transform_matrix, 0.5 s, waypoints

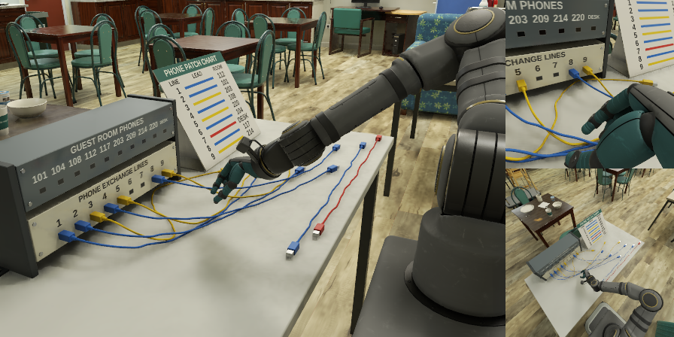R 505 -140 918, 54 40 -75, 60 -80 1, 14, tips 12 21 105, 13 58 106, 5 37 62. Base. Camera 114 560 1312, 38 -84 -39, -91 -41 0
matrix: 0.592 0.602 0.536 0.505 0.453 -0.798 0.397 -0.140 0.667 0.008 -0.745 0.918; gripper: 0.014; thumb: 0.012 0.021 0.105; index: 0.013 0.058 0.106; middle: 0.005 0.037 0.062
base: 0.000 0.000 0.000

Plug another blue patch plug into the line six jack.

matrix: 0.177 0.969 0.173 0.353 0.722 -0.247 0.647 -0.206 0.669 0.011 -0.743 0.896; thumb: 0.013 0.022 0.105; index: 0.013 0.057 0.106; middle: 0.005 0.037 0.063
